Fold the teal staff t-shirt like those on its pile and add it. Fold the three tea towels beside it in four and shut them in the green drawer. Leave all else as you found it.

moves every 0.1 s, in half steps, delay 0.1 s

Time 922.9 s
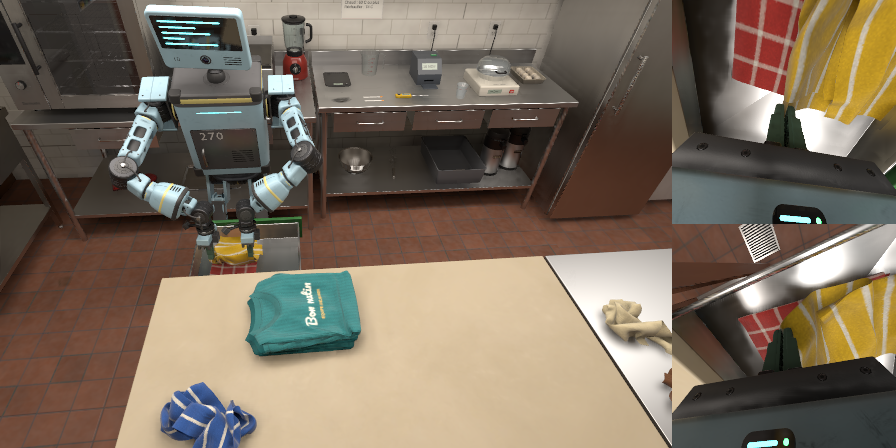C542 R379806538501599489505511599002e311719559 L420806543501599488490512599003e477707575

R495466528506504500500 L495464528506498500500
R495466528506506500500 L497464530506500500500
R495468528504508501500 L498464528506500500500
R497466530504508501500e493480496 L498464531506500500500
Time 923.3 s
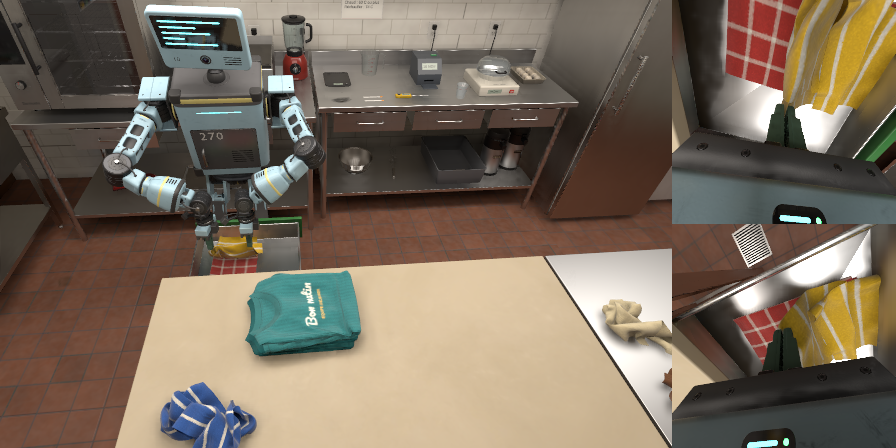C542 R378798545501600493509507599002e307715559 L419798549501600493489508599003e480702576

R497466530507506501500e493478496 L497464530506500500500
R497468530507506501500 L497464530507500501500
R497468530506508500500 L498462528
R497468530506508500500 L497464530506500500500e509472503
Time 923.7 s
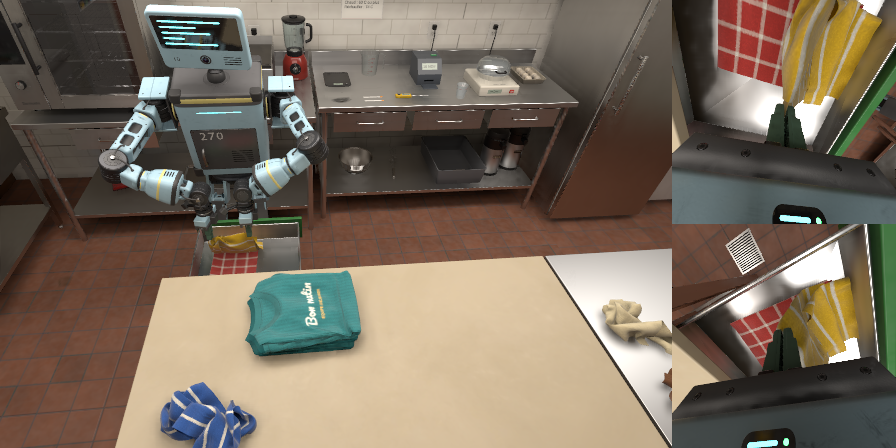C542 R377791551500600497514503599002e305712558 L418790556501600497489503599003e483698576

R497468530506508500500 L497464530506500500500
R495468528503508500500 L497464530
R497468530503508500500 L497464530
R497466530500508500500 L497464530
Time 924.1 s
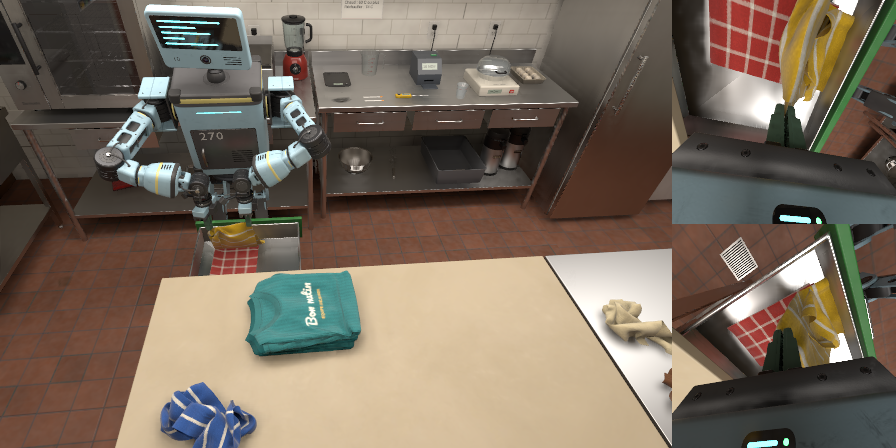C542 R376784558500600500520500598002e303709558 L418781562500600500489500599003e485692577

R497470530500508500500 L498466528
R498476523500508500500 L498474523
R499482516 L498482517
R499490507 L497490509
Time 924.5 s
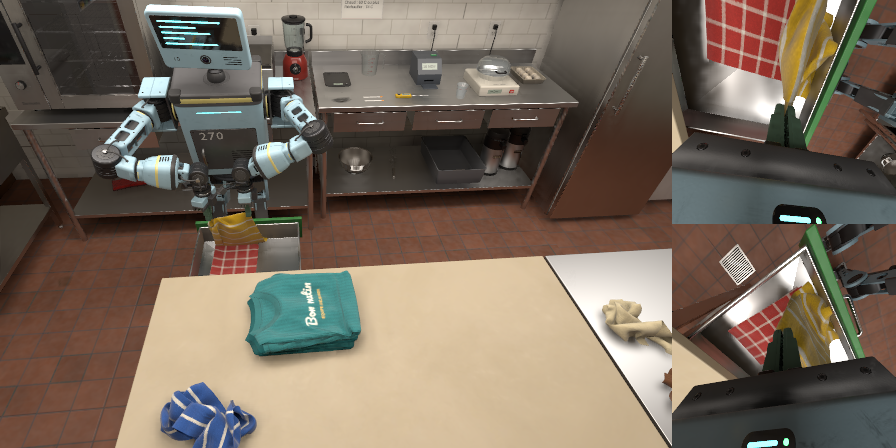C542 R376777564500600499526501597002e301707558 L417774568500600500489500599003e487688578

R499498501503502500500
L500500500
R500500500500500500500
hold
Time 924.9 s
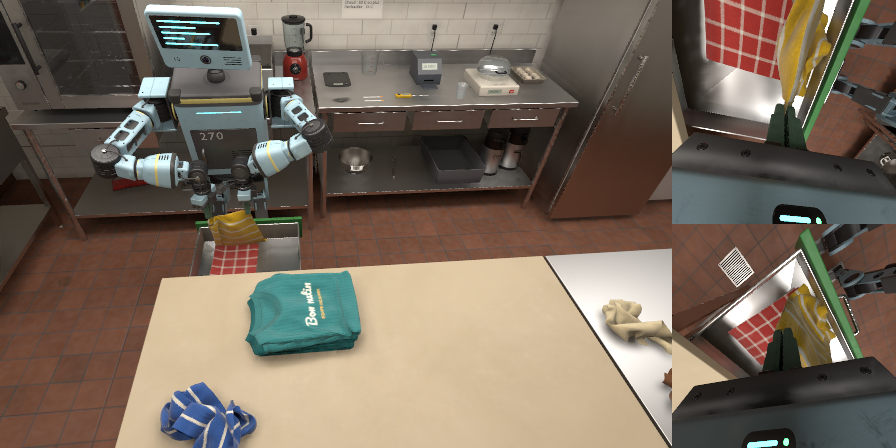C542 R376776565500600501527499596002e301706558 L417773569500600500489500599003e487687578

hold
hold
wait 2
R501494499500502500500 L501492499
R503484497499504501500 L501482499
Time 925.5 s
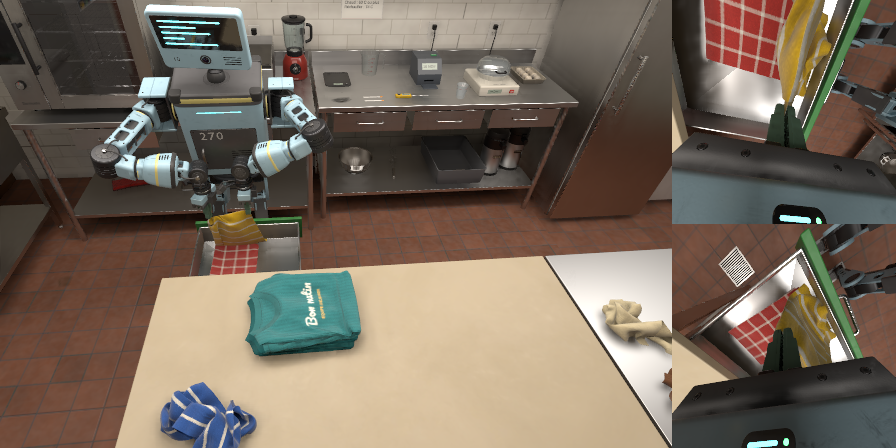C542 R376776565500600500527500596002e301706558 L417773569500600500489500599003e487687578

R503474497500506503500 L501470496
R501468499499506504500e508476494 L501464496
R500466497499508504500e508472494 L500460497
R500466497499508504500 L500462500501500501500
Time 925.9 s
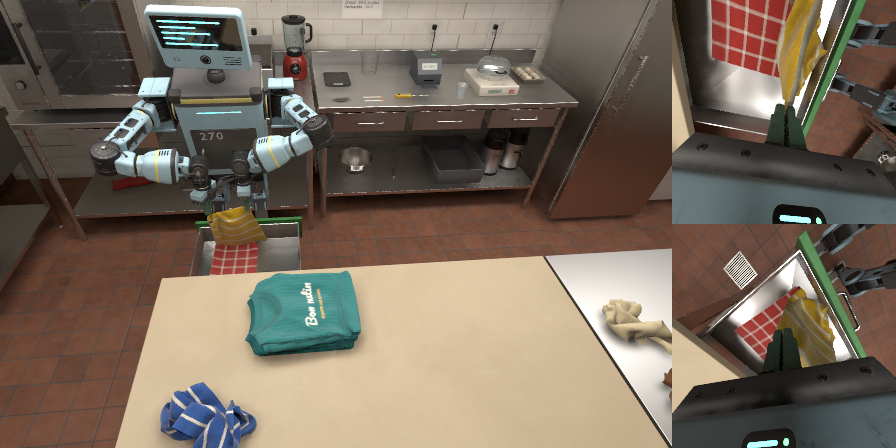C542 R376770564498600499531502595002e302703557 L417766569500600500489500599003e488684579

R500464500499506504500 L499462501e504472507
R497464506500506503500 L497462503
R493466510500506503500 L495462509
R489472517500504503500 L492468517
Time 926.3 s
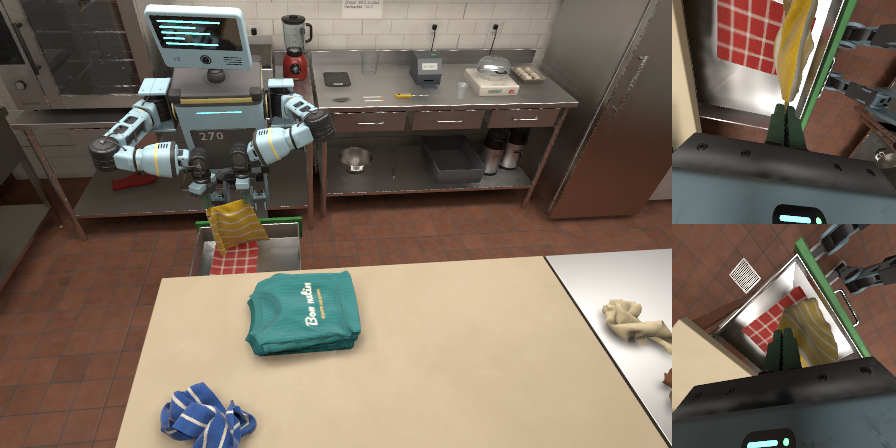C542 R376762565495600499536503593002e304698557 L417757569500600500489500599003e489678581

R488476524500504503500 L489472526
R488480530 L488480530
R488492533500502500500 L488490533
R490502534 L488500533
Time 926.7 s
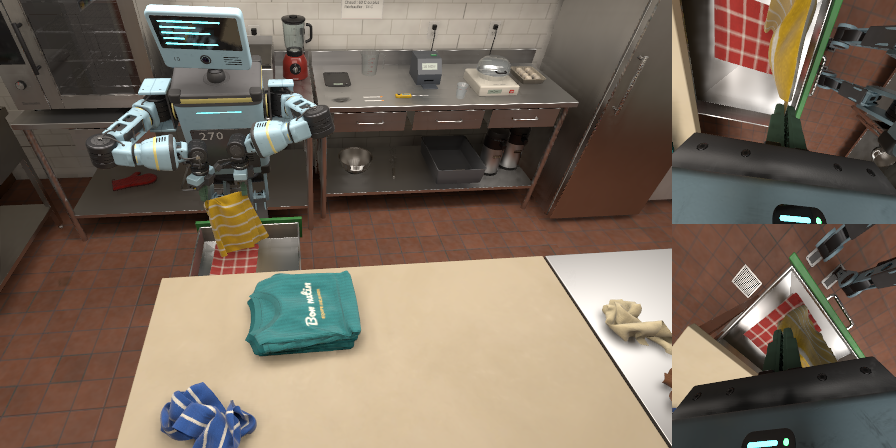C542 R373757571493600498538504592002e303695557 L414752575500600500489500599003e488675581

R491506530 L489506529
R492506520 L493508521
R496504510 L497504511
hold
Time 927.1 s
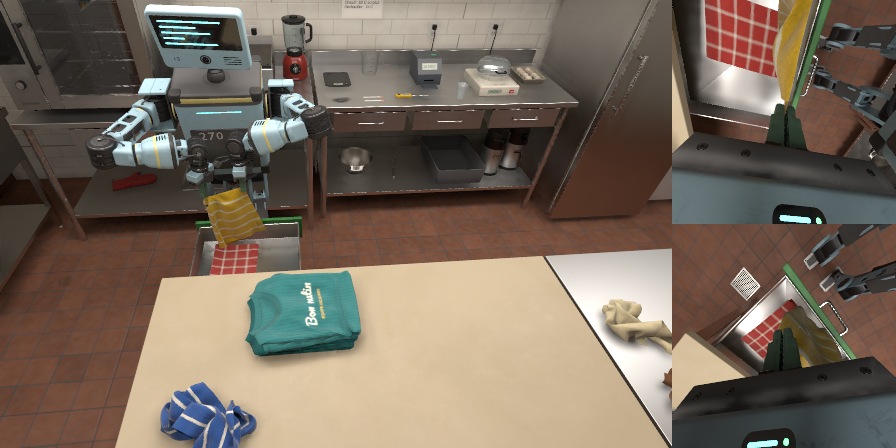C542 R371758576493600498539504592002e302696557 L412753580500600500489500599003e486675580

hold
hold
hold
hold
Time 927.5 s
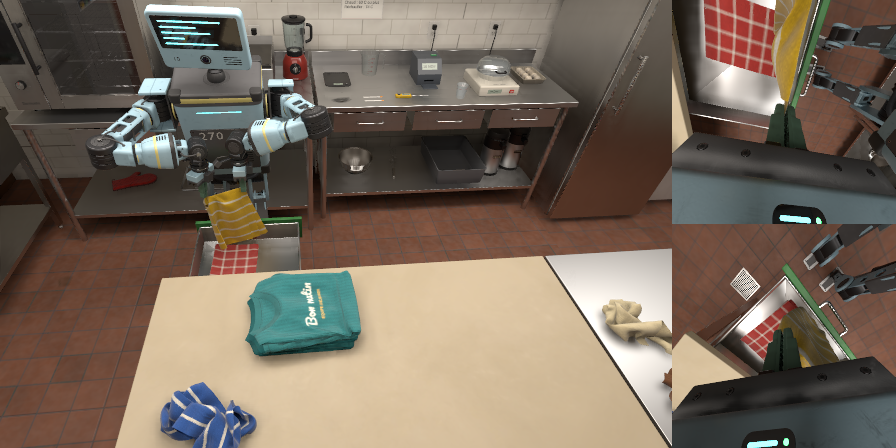C542 R371758576493600499539504592002e302696557 L412753581500600500489500599003e486675580

hold
hold
hold
hold
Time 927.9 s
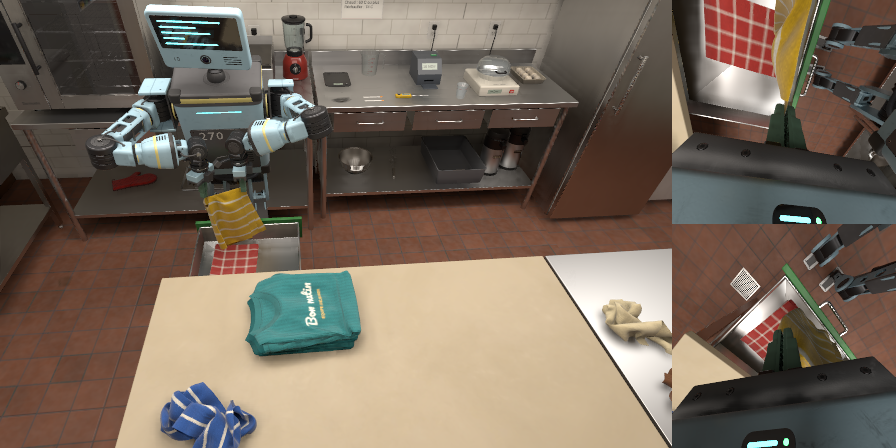C542 R371758576493600499539504592002e302696557 L412753581500600500489500599003e486675580

hold
hold
hold
hold
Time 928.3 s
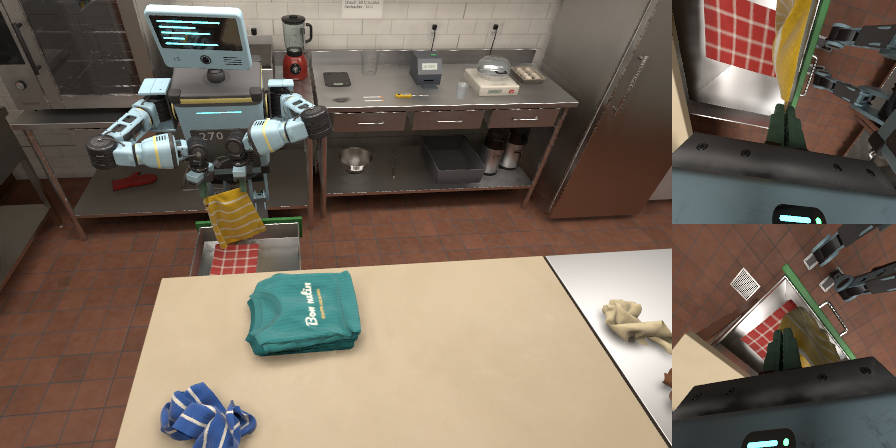C542 R371758576493600499539504592002e302696557 L412753581500600500489500599003e486675580

hold
hold
hold
hold
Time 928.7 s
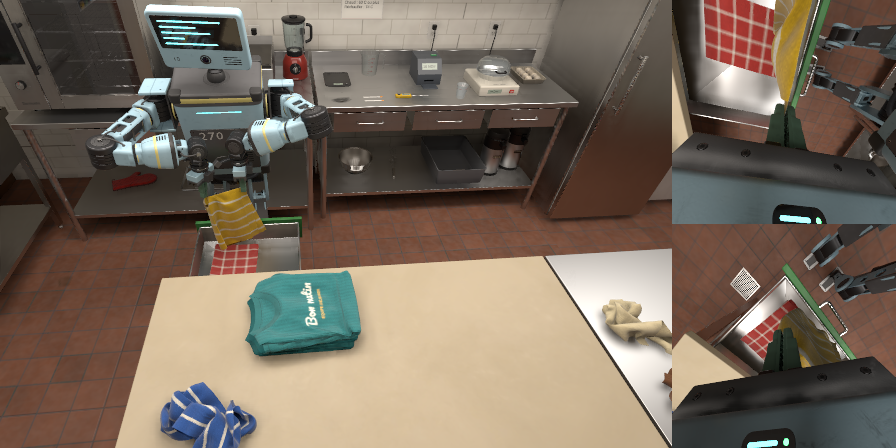C542 R371758576493600499539504592002e302696557 L412753581500600500489500599003e486675580

hold
hold
hold
hold
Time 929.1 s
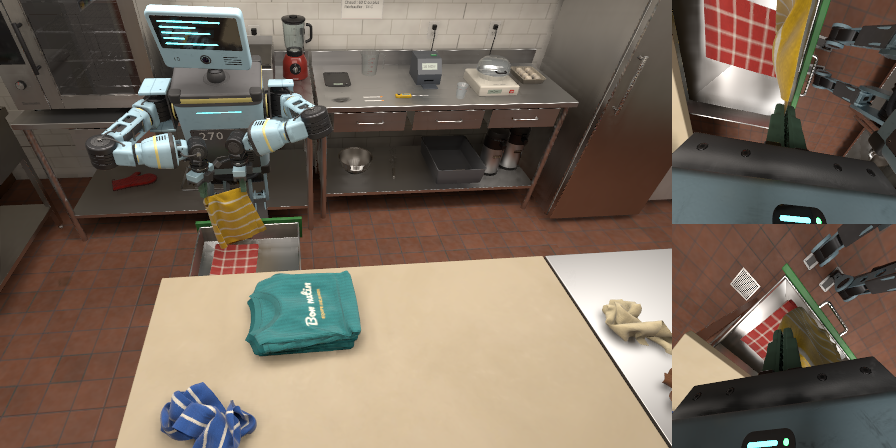C542 R371758576493600499539504592002e302696557 L412753581500600500489500599003e486675580

hold
hold
hold
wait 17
R494500500 L492500500
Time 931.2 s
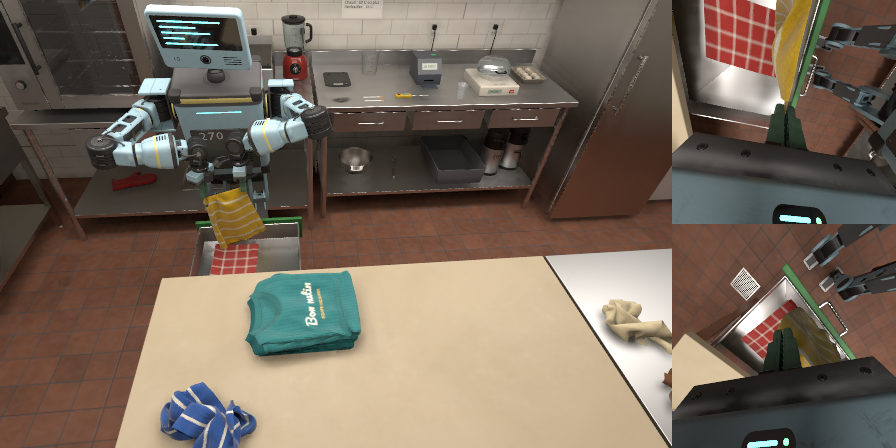C542 R371758576493600499539504592002e302696557 L412753581500600500489500599003e486675580

R486500500500502500500 L483498500
R475500501 L475496501
R468500502501504501500 L468496502e466490487
R466502501 L465496502
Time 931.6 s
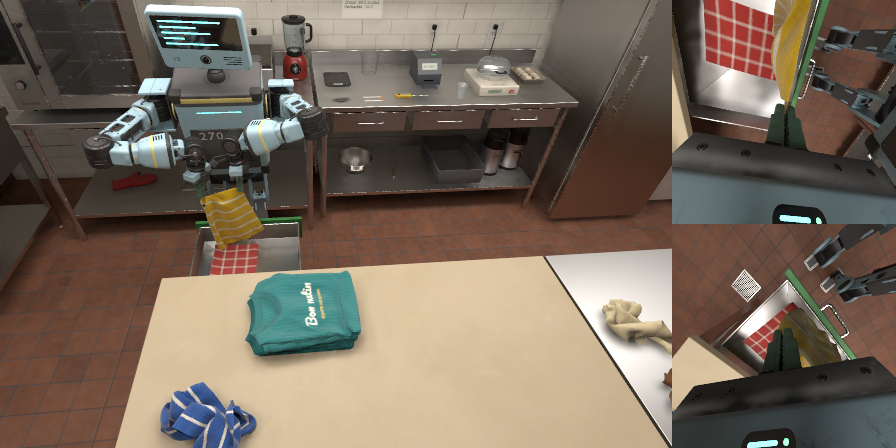C542 R367758576493600499540504592002e299696558 L408752581500600501489499599003e483675578

R466502501500504503500 L468498502500502500500
R472504501 L472502501
R479510499501504501500e480498509 L479508499
R491518497500502500500 L493518499
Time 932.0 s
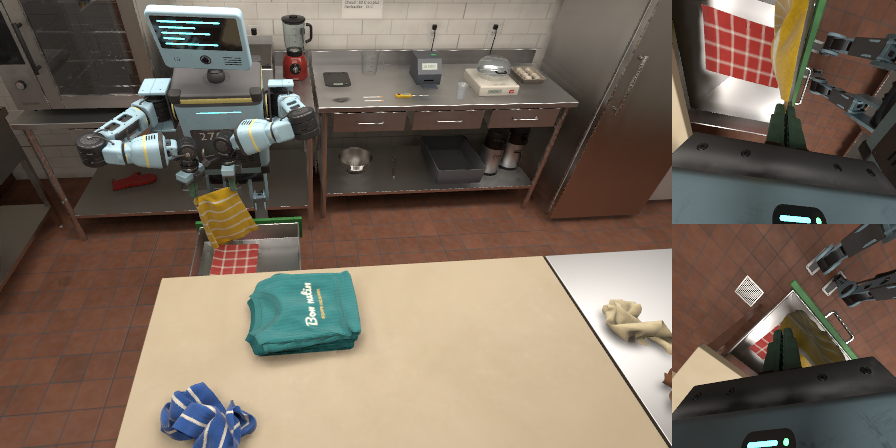C542 R361759577492600499542504591002e292696560 L401752581500600500490500599003e475674575

R506522494499498499500 L506528497
R513526495501496499500 L511532494
R513524495501496499500 L513532493
R514518494500496497500 L515530493497500500500
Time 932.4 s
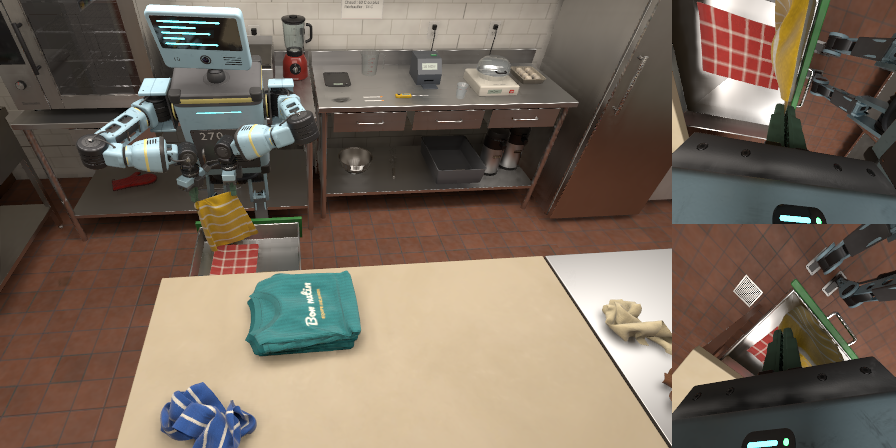C542 R362764576492600500541503591002e292698561 L402759580500600501490499599003e475677575

R518514492500496497500 L520526494
R524512492500494497500 L524524492500500500500
R524512492501494496500 L525524491
R522510491501496496500 L524524489
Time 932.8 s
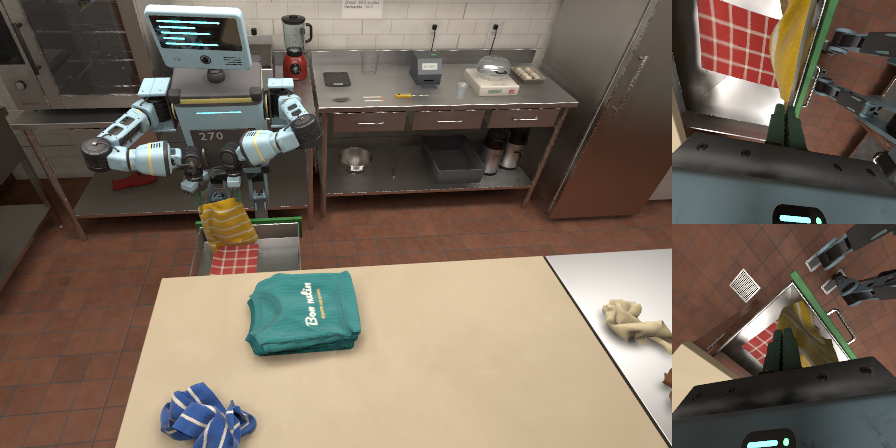C542 R366767574494600499537503593002e295701560 L407765578500600500490500599003e478681575

R522510488500494497500 L521522487
R521512487500494497500 L519522485
R518516484500492497500 L518524484
R515518481500492497500 L517524483
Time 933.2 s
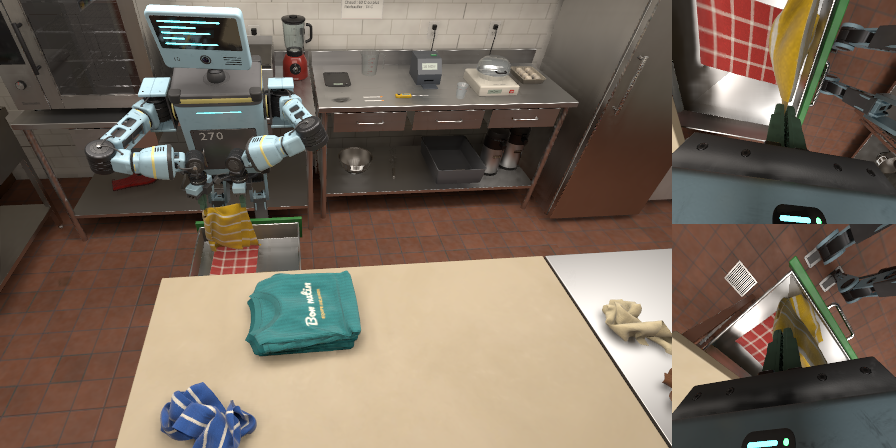C542 R370770571497600500533501594002e298702559 L412770575500600500490500599003e482684576

R516518480500492497500 L515524481
R516518480500492497500 L515524478
R512518478500492497500 L514522477e503506500
R511520477500492497500 L511522477
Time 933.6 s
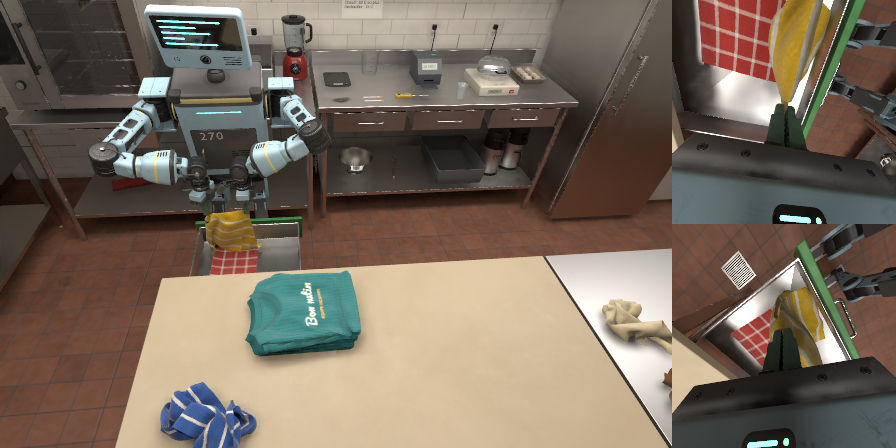C542 R374774567499600500527501596002e300705558 L415775571500600500490500599003e485687577

R511520477499492499500 L508524477497500500500
R509520476496494499500 L506524476496500499500
R508522477496494499500 L508524474496500499500
R506522476494494500500e510502498 L506524476494500500500
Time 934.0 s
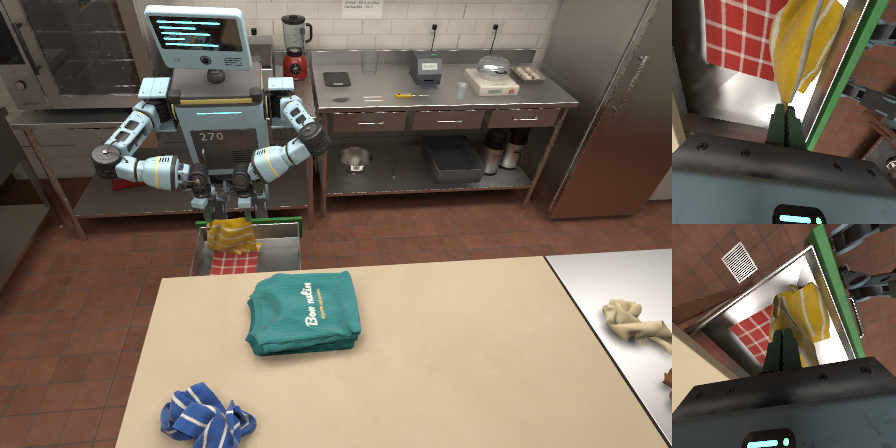C542 R376779562500600498522502598002e302707558 L417781566500600498490502599003e484690577

R506524476494494500500e511502500 L506524476494500500500
R508524474493496499500 L506524476494500500500
R506524476496496499500 L505524474493500499500
R505524477496494499500 L505524477
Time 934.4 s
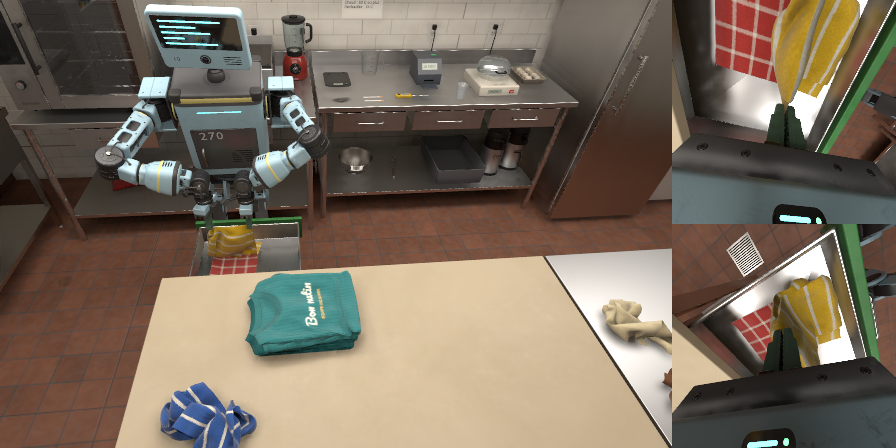C542 R377784556500600494518506598002e304708558 L418786560501600493490507599003e484692577

R505524474494494500500 L505522474494500500500
R505526474494494500500 L505522474494500500500
R505524477494496500500 L504524476494500500500
R502524477494496500500 L501524476494500500500
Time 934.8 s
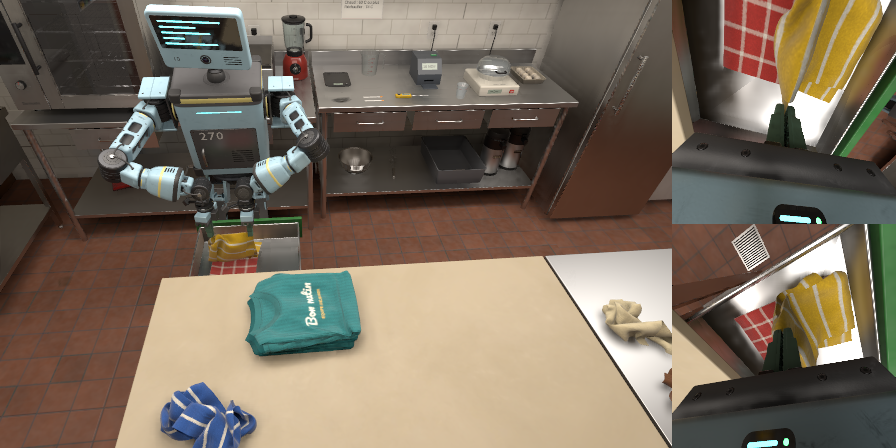C542 R378790550501600490514510599002e305711558 L419791555501599490490510599003e483696576

R501524476494494500500 L501520476494500500500
R501520482496496499500 L501516482496500499500
R501514487496498499500 L498512487
R500508494 L498506493
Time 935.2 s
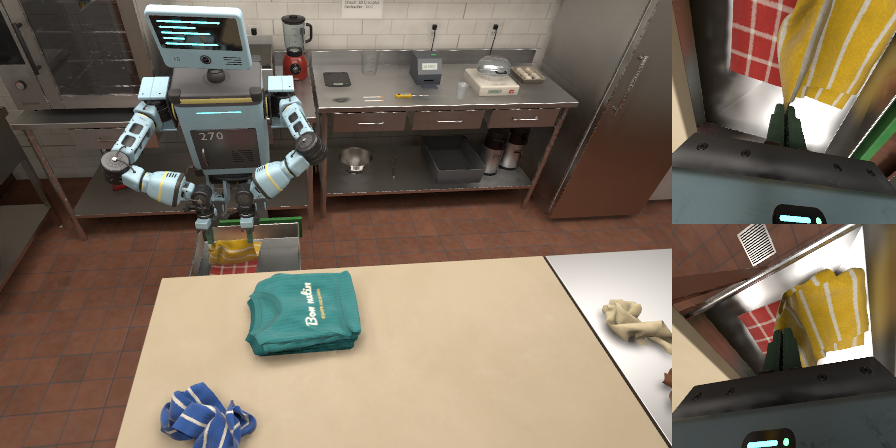C542 R378795546501599487511513598002e307713558 L420796550502599486490514599003e481699576

R500502497500498500500
hold
hold
hold
R501504496497500500500 L501504496497500500500
